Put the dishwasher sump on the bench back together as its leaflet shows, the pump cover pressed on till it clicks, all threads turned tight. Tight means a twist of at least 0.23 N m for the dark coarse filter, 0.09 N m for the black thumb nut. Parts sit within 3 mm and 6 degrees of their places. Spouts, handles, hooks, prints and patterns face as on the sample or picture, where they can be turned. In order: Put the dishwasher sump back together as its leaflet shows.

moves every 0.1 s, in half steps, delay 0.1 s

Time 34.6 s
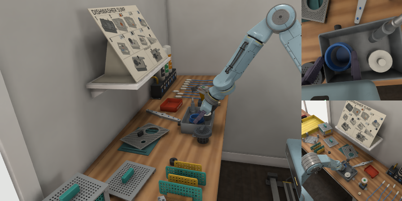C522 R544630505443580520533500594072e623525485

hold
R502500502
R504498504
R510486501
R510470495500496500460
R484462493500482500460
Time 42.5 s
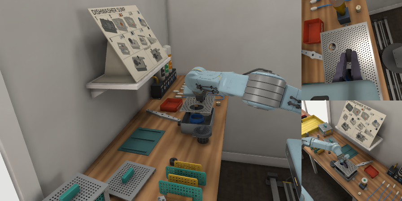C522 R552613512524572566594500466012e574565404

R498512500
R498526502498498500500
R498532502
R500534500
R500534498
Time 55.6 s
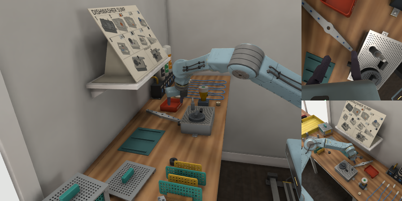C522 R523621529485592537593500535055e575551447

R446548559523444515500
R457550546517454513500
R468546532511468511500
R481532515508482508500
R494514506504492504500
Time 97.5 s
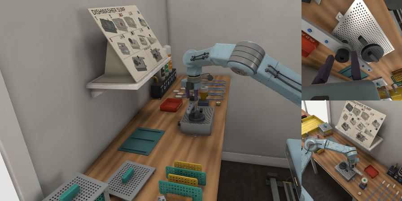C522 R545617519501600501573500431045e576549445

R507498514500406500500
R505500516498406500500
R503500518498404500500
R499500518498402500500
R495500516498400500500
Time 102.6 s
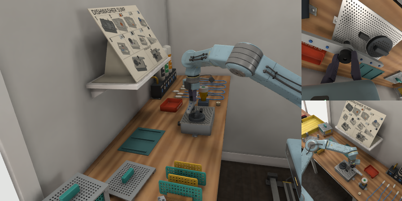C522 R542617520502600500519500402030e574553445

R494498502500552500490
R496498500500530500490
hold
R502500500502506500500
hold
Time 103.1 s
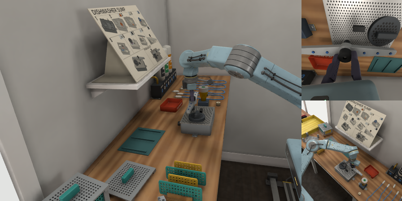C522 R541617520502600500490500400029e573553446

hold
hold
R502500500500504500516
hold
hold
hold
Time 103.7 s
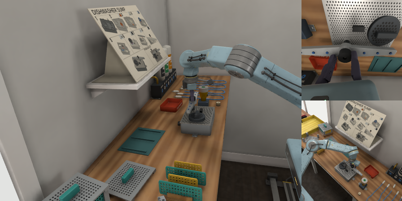C522 R541617520501600499489500401045e573553446

R500500498
R500500494
R498492492500500500527
R498476494
R506460494
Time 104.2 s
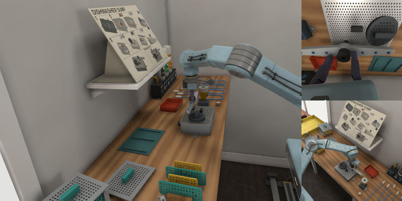C522 R541614518502600500488500401060e574552445

R521452485e517474479
R540448474
R554448463
R558452461
R544464470
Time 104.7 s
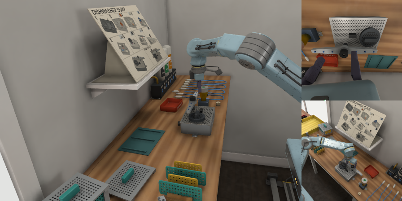C522 R552601511501600500488500401072e582541436

R527478484
hold
R502500498
hold
hold
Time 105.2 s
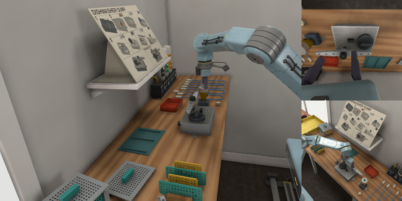C522 R555598509502600500488500401072e585539433

hold
hold
hold
hold
hold
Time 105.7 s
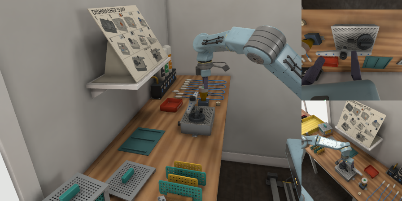C522 R555598509502600500488500401072e585539433

hold
hold
hold
hold
hold
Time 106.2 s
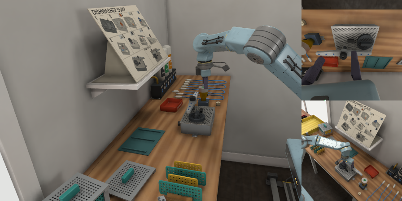C522 R555598509502600500488500401072e585539433

done
